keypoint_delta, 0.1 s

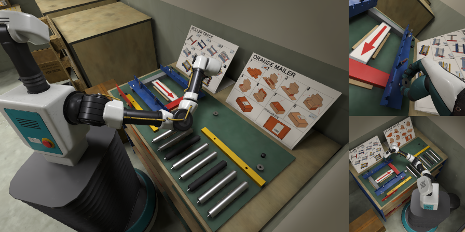R 92 679 871, -2 100 4, -42 -4 91, 19, tips 14 28 124, 24 62 125, 6 63 125, -10 43 56, -22 42 51. Base. Camera 757, -5 73 68, 100 6 0

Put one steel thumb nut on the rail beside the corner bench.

R499502500494499515506500488t501513497i499493498m501494498r500499501l500500500 B500500500
